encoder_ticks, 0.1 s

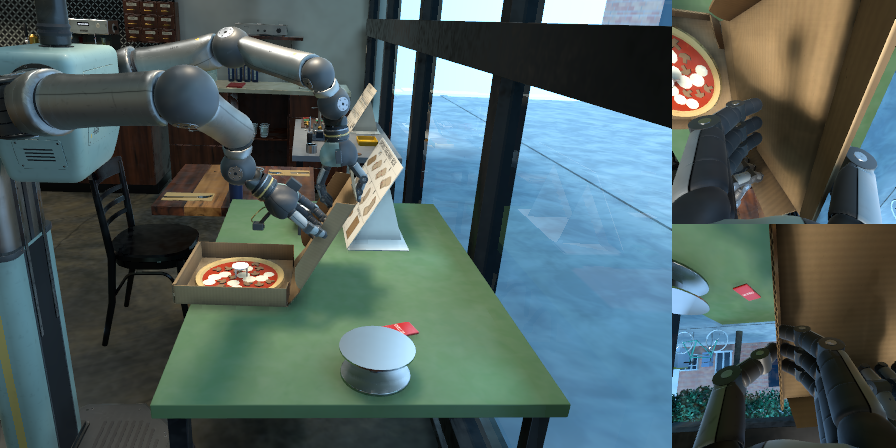R joints 100 27 -115 115 -62 -52 83, 630 -104 1003, 79 0 -62, 0 100 0, 0, tips 0 -13 145, 23 2 145, 0 2 145, -23 1 145. L joints 108 -4 -121 51 -70 27 -36, 690 17 1044, 14 -1 -99, 99 -7 14, 52, tips 0 36 145, 23 -33 147, 0 -33 147, -23 -34 147. Torso joints 774. Base. Camera 564 -1242 1459, 8 93 -36, 100 -7 4
3190,2353,736,3352,1343,1458,2991,0,0,-13,145,23,2,145,0,2,145,-23,1,145,3277,2005,676,2633,1247,2359,1633,52,0,36,145,23,-33,147,0,-33,147,-23,-34,147,774,0,0,2048

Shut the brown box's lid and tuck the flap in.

3191,2351,735,3353,1340,1455,2991,0,0,-5,141,23,-4,143,0,-2,144,-23,-1,144,3281,2018,688,2665,1250,2336,1650,60,0,41,145,23,-39,147,0,-39,147,-23,-39,147,774,0,0,2048
